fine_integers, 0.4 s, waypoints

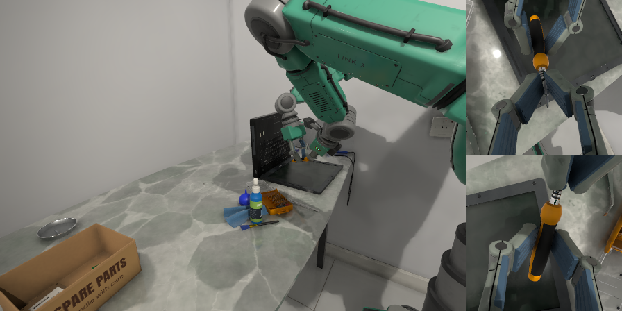R 505 -63 127, -36 -1 -93, 30 95 -12, 16. L 452 -40 154, 56 -47 -68, -16 -87 47, 5. Base. Camera 109 681 416, 68 -66 -31, -70 -71 -5
50543,-6332,12744,-4526,-27416,956,1607,45206,-4016,15364,24854,25,8239,472,0,0,0

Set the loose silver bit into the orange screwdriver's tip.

50424,-6277,12780,-4497,-27390,954,0,44028,-3743,15449,24054,702,10530,490,-13,2,4
